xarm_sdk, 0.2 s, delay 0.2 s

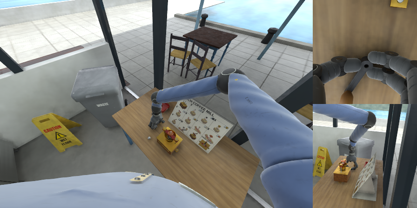R 620 170 3, 0 1 -100, -88 47 1, 9, tips 0 -17 157, 15 14 160, -15 14 160. Camera 132 20 929, 61 18 -77, 29 -96 0
arm.set_servo_cartesian([620.0, 170.1, 3.4, 179.6, 0.4, -118.1])
arm.set_gripper_position(49)
arm.move_thumb(0.0, -17.0, 157.5)
arm.move_index(15.2, 14.4, 159.9)
arm.move_middle(-15.2, 14.1, 159.8)

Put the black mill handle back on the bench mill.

arm.set_servo_cartesian([620.5, 170.1, 26.3, 179.6, 0.5, -118.1])
arm.set_gripper_position(0)
arm.move_thumb(0.0, -13.5, 155.2)
arm.move_index(15.2, 10.9, 157.6)
arm.move_middle(-15.2, 9.9, 158.0)
